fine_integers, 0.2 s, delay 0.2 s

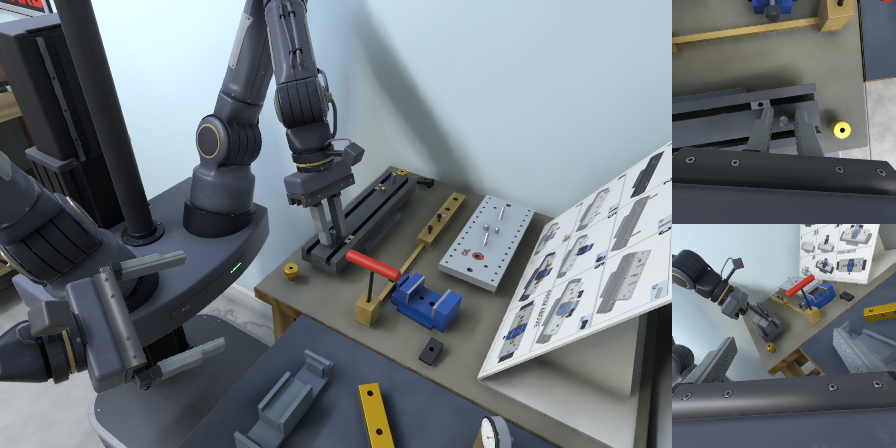R 395 -207 150, 34 93 -17, 83 -38 -40, 110. L 403 86 64, 32 -9 -94, -24 -97 1, 24. Base. Camera 729 -433 547, -42 68 -60, 84 54 2
39535,-20730,15000,-17270,-7279,-10733,11000,40281,8585,6380,30270,-3613,5214,2376,0,0,0

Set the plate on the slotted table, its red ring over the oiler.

39553,-20724,14978,-17270,-7289,-10742,11000,40426,8774,8614,30248,-3748,5180,2376,4,-7,-2
